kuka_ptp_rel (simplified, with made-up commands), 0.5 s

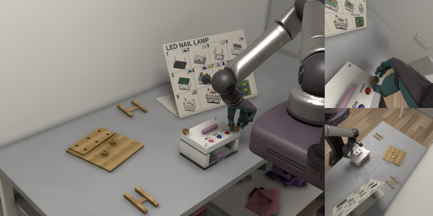R joints 52 77 54 124 71 -90 -13, 372 -121 111, 0 -1 -100, -6 -100 0, 25, tips 16 26 124, 24 66 125, 6 66 125, -10 42 56, -22 42 51. Torso joints 815. Base. Camera -356 961 891, 62 -61 -49, -69 -73 3

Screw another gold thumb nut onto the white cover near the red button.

PTP_REL {A1 12.50, A2 -11.25, A3 -14.44, A4 8.65, A5 -46.72, A6 35.60, A7 -30.32}
GRIP(26.8)
SET_middle({middle_x 0.0, middle_y 1.1, middle_z 0.0})
SET_ring({ring_x 0.6, ring_y -2.0, ring_z 9.0})
SET_little({little_x 0.3, little_y -1.4, little_z 3.5})
